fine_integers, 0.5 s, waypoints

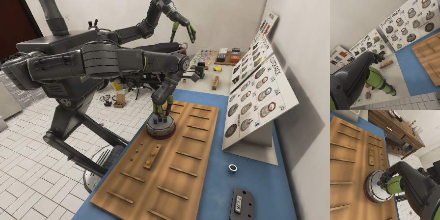R 479 -88 106, 1 -1 -100, -62 -79 0, 4, tips 15 37 124, 24 56 125, 5 57 125, -10 42 56, -22 41 51. L 496 293 317, 0 0 -100, -100 0 0, 96, tips 15 12 123, 21 -106 124, 4 -106 125, -13 -107 122, -28 -104 102. Base. Camera 624 -566 505, -23 77 -60, 97 24 -7
47943,-8820,10598,29671,-10296,212,424,1504,3696,12436,2439,5556,12537,537,5685,12469,-1040,4233,5583,-2194,4105,5098,49552,29317,31696,22197,-22201,-12,9600,1509,1199,12309,2108,-10565,12424,399,-10619,12530,-1253,-10690,12154,-2813,-10437,10222,0,0,0

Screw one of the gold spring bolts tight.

47831,-9152,10379,19097,-25086,148,0,1678,5424,11812,2217,4985,12315,622,5158,12261,-1069,4259,5555,-2175,4159,5090,49525,29235,31703,22213,-22207,-15,9600,1509,1199,12309,2108,-10565,12424,399,-10619,12530,-1253,-10690,12154,-2813,-10437,10222,-4,0,-1
